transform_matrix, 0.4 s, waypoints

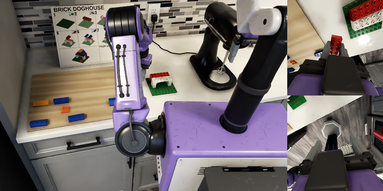R 361 -149 326, 0 0 -100, 0 -100 0, 94. L 524 213 95, 0 0 -100, -36 -93 0, 30. Base. Camera -325 270 795, 72 -7 -69, -4 -100 7
right matrix: 1.000 0.000 0.001 0.361 0.000 -1.000 -0.001 -0.149 0.001 0.001 -1.000 0.326; gripper: 0.094
left matrix: 0.934 -0.357 -0.004 0.524 -0.357 -0.934 0.004 0.213 -0.005 -0.002 -1.000 0.095; gripper: 0.030
base: 0.000 0.000 0.000

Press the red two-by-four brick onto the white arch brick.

right matrix: 1.000 0.000 0.001 0.361 0.000 -1.000 0.000 -0.149 0.001 0.000 -1.000 0.326
left matrix: 1.000 0.004 0.000 0.566 0.004 -1.000 0.000 0.137 0.000 0.000 -1.000 0.095; gripper: 0.000
